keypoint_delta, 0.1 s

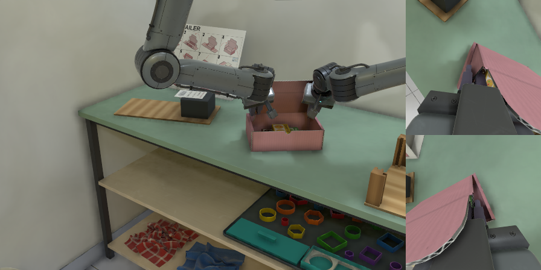R 353 558 1311, 1 77 64, 97 16 -20, 9. L 161 555 1313, 1 76 65, 97 -17 18, 11. Base. Camera 686, -1 44 90, 100 2 0

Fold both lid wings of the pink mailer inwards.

R499499500504500499495499501 L502501502494503497502501499 B500500500
